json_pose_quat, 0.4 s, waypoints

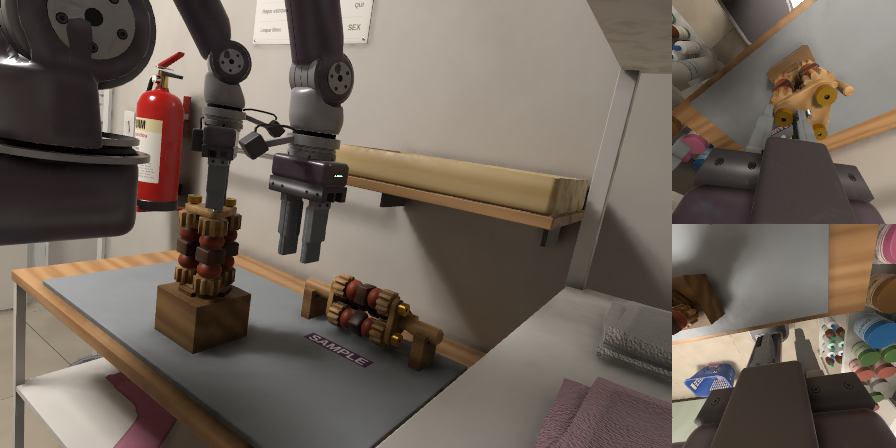R 332 -232 252, 0 0 -100, 0 -100 0, 31. L 366 -2 273, 0 0 -100, 68 73 0, 31. Base. Camera -109 -621 405, 78 59 -19, 62 -77 14
{"right": {"position": [0.332, -0.232, 0.252], "rotation": [0.002, -1.000, 0.001, -0.002], "gripper": 0.031}, "left": {"position": [0.366, -0.002, 0.273], "rotation": [0.001, -0.365, -0.931, -0.001], "gripper": 0.031}, "base": [0.000, 0.000, 0.000]}

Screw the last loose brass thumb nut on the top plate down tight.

{"right": {"position": [0.332, -0.233, 0.252]}, "left": {"position": [0.365, -0.003, 0.273], "rotation": [0.001, -0.399, -0.917, -0.001], "gripper": 0.020}}
